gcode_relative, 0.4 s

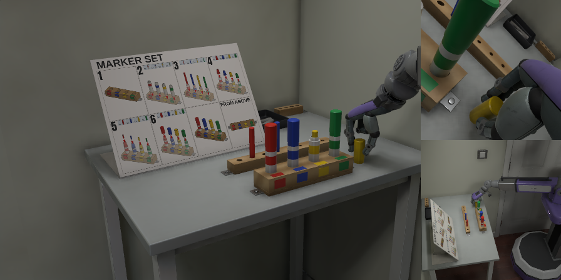R 682 -219 37, 0 0 -100, 99 17 0, 20, tips 15 30 122, 24 64 123, 6 65 122, -8 31 78, -18 32 70. Base. Camera -84 504 425, 87 -38 -33, -41 -91 -5

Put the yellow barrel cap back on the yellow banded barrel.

G91 G1 X0.0 Y0.0 Z0.0 A0.0 B0.0 C0.0 S2.2
M100 (thumb) 1.3 9.4 -4.1
M100 (index) -0.1 -5.1 -2.1
M100 (middle) -0.7 -5.6 -2.9
M100 (ring) 0.2 -1.9 -5.6
M100 (little) 1.7 -0.9 -5.9
